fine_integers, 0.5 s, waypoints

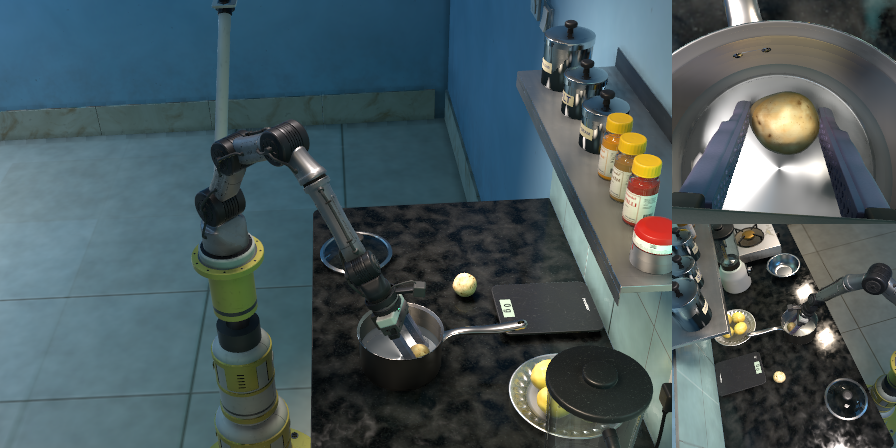R 430 -362 29, 46 -14 -87, -29 -96 0, 54. Camera 290 -1647 1239, -1 83 -56, 100 -2 -5
42959,-36219,2946,29383,-4400,7618,5361

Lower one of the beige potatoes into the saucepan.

42904,-36136,2846,29389,-4400,7605,6561
